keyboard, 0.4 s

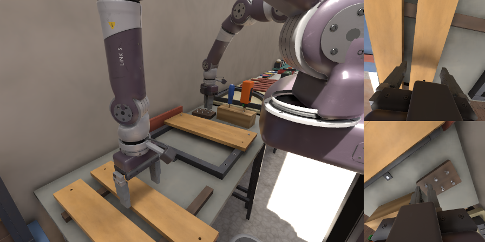R 145 336 937, 1 100 -1, -52 1 86, 18. L -106 347 345, 0 100 0, 62 0 78, 88. Base. Camera 406, 0 41 91, 100 1 0

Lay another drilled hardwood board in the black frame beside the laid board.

L> d1 f26 w1
